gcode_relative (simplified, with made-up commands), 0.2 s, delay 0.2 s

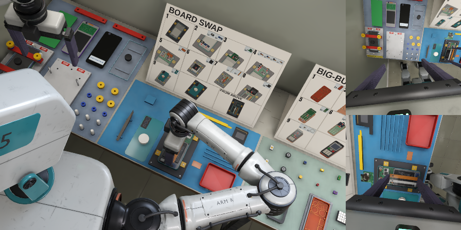R 349 -281 894, 1 1 -100, -97 23 -1, 97. L 427 105 1168, 0 0 -100, 0 -100 0, 128. Base. Camera -85 -278 2031, 43 2 -90, 20 -98 7

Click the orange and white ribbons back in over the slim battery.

T1 G91 G1 X0.0 Y0.0 Z0.0 A0.0 B0.0 C0.0 S93.6
